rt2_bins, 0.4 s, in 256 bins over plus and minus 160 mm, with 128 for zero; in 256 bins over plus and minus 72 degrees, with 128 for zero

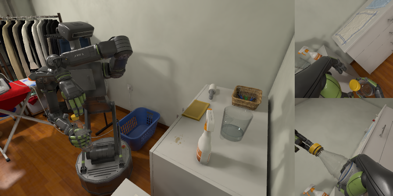R 428 64 48, 30 92 26, 92 -35 16, 14, tips 16 31 122, 21 67 124, 4 53 122, -12 58 121, -28 62 108. L 421 37 190, 0 1 -100, -82 -58 -1, 58, tips 15 -10 124, 24 -83 126, 6 -83 126, -10 -40 66, -21 -39 60. Camera 1033 276 562, -86 13 -49, 17 99 -3

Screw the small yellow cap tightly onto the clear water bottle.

0 128 128 128 128 128 128 254 128 128 128 128 128 128 128 128 128 128 128 128 128 128 128 128 127 128 128 128 128 101 128 128 128 128 128 128 128 128 128 128 128 128 128 128 128
